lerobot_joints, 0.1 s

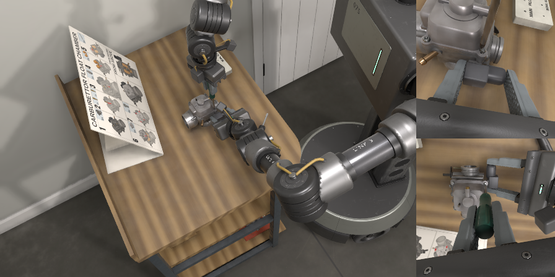R joints 117 11 -114 93 -70 25 143, 539 -99 977, 0 0 -100, -48 88 0, 18. L joints 86 17 -118 100 -6 -10 -94, 523 -86 834, 19 -79 -58, -97 -24 0, 50. Torso joints 671. Base. Camera 624 654 1989, -3 -50 -86, -96 26 -12
{"right_j1.pos": 116.6, "right_j2.pos": 10.6, "right_j3.pos": -113.7, "right_j4.pos": 93.0, "right_j5.pos": -70.0, "right_j6.pos": 25.2, "right_j7.pos": 142.9, "right_grip.pos": 16, "left_j1.pos": 85.5, "left_j2.pos": 16.6, "left_j3.pos": -118.5, "left_j4.pos": 99.7, "left_j5.pos": -5.7, "left_j6.pos": -9.8, "left_j7.pos": -94.1, "left_grip.pos": 46, "t1.pos": 671.4, "forward.pos": 0.0, "left.pos": 0.0, "turn_left.pos": 0.0}

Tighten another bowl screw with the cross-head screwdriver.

{"right_j1.pos": 118.0, "right_j2.pos": 10.1, "right_j3.pos": -115.7, "right_j4.pos": 93.4, "right_j5.pos": -67.9, "right_j6.pos": 26.4, "right_j7.pos": 132.1, "right_grip.pos": 7, "left_j1.pos": 85.5, "left_j2.pos": 16.7, "left_j3.pos": -118.5, "left_j4.pos": 99.7, "left_j5.pos": -5.6, "left_j6.pos": -9.9, "left_j7.pos": -94.3, "left_grip.pos": 37, "t1.pos": 670.7, "forward.pos": 0.0, "left.pos": 0.0, "turn_left.pos": 0.0}
